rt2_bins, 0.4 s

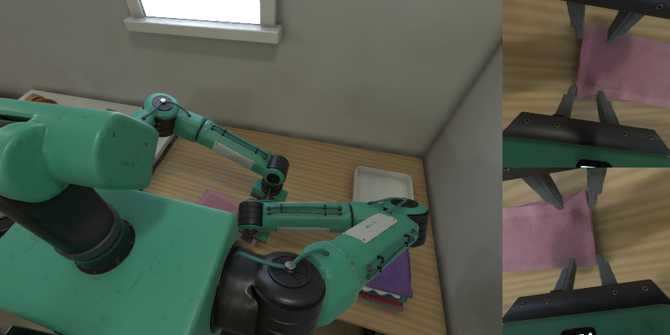R 334 -108 44, 18 9 -98, -13 -98 -11, 37. L 433 -123 46, -16 15 -98, 18 98 12, 38. Base. Camera -28 -255 871, 60 22 -77, 28 -96 -5

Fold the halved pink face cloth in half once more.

0 128 128 128 128 128 128 170 128 127 127 129 129 126 167 128 128 128
